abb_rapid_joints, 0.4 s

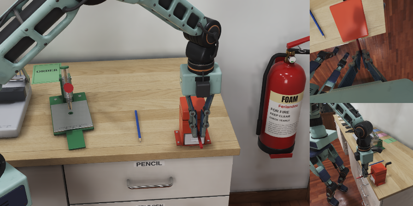R joints 33 45 20 87 -19 51 -52, 561 -188 100, 0 -1 -100, 71 -71 1, 8. Torso joints 391. Camera -244 -752 804, 63 56 -54, 66 -75 -1
MoveAbsJ [32.7,45.4,19.8,86.8,-18.5,50.7,-51.7], vmax, fine, tool0;
g_MoveTo 8.5;
Set_torso [390.7];

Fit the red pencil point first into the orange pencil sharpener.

g_MoveTo 26.7;
